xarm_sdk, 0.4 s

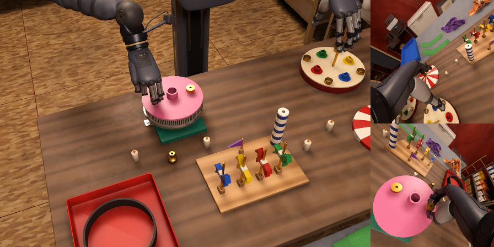R 513 -361 109, 0 0 -100, 100 -1 0, 18, tips 14 31 123, 24 64 125, 7 63 125, -10 43 56, -22 42 51. L 613 99 248, 0 0 -100, -100 0 0, 96, tips 15 12 123, 21 -106 124, 4 -106 125, -13 -107 122, -28 -104 102. Base. Camera 1233 -533 833, -61 22 -76, 36 93 -2
right.set_servo_cartesian([512.6, -360.7, 109.1, -179.7, -0.2, 89.5])
right.set_gripper_position(158)
right.move_thumb(14.4, 30.9, 123.4)
right.move_index(23.9, 64.3, 125.0)
right.move_middle(6.7, 63.2, 124.6)
right.move_ring(-10.3, 43.0, 55.6)
right.move_little(-21.9, 42.0, 50.9)
left.set_servo_cartesian([613.0, 98.8, 248.0, 179.9, 0.0, -90.0])
left.set_gripper_position(850)
left.move_thumb(15.1, 12.0, 123.1)
left.move_index(21.1, -105.7, 124.2)
left.move_middle(4.0, -106.2, 125.3)
left.move_ring(-12.5, -106.9, 121.5)
left.move_little(-28.1, -104.4, 102.2)
base.move(0.0, 0.0, 0.0)

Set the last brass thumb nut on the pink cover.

right.set_servo_cartesian([513.2, -363.2, 110.5, -179.7, -0.1, 89.5])
right.set_gripper_position(25)
right.move_thumb(15.1, 48.1, 117.6)
right.move_index(22.7, 54.4, 122.2)
right.move_middle(6.3, 55.2, 121.6)
right.move_ring(-10.5, 43.4, 55.4)
right.move_little(-21.5, 41.9, 50.8)
left.set_servo_cartesian([613.1, 98.8, 248.2, 179.9, 0.0, -90.0])
